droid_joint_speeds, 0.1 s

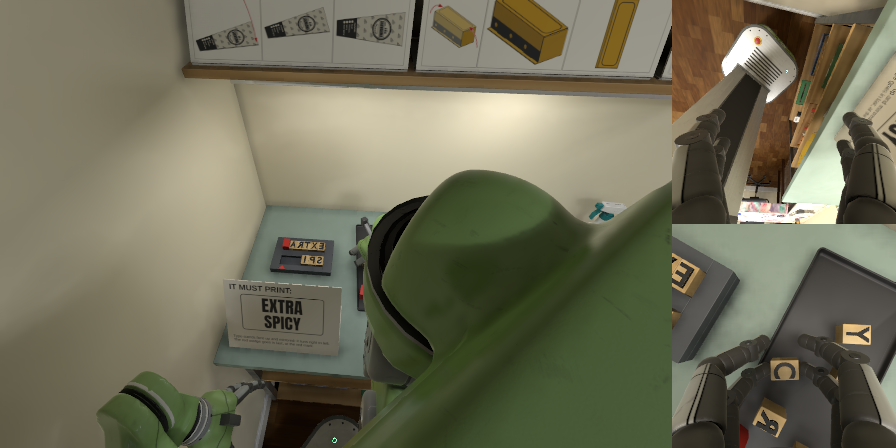R joints 58 -31 72 48 38 -84 77, 357 -539 854, 36 -15 -92, -39 -92 0, 30, tips 18 -23 146, 18 23 146, -18 24 146, -18 -23 147. L joints -33 -49 71 91 131 157 -73, 250 1 968, -22 -21 -95, 69 -72 0, 126, tips 18 74 147, 18 -74 147, -18 -74 147, -18 74 147. Torso joints 789. Base. Head -50 49. Camera 81 -61 1633, 42 -51 -75, -77 -64 0

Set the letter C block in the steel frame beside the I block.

[0.00, -0.01, 0.02, 0.01, 0.01, -0.02, 0.01, 1.00, 0.000, 0.034, -0.015, 0.000, -0.050, -0.024, 0.000, -0.047, -0.020, 0.000, 0.050, -0.023, 0.00, 0.00, 0.00, 0.00, 0.00, 0.00, 0.00, 0.00, 0.000, 0.000, 0.000, 0.000, 0.000, 0.000, 0.000, 0.000, 0.000, 0.000, 0.000, 0.000, 0.000, 0.000, 0.000, 0.00, 0.00, 0.00]
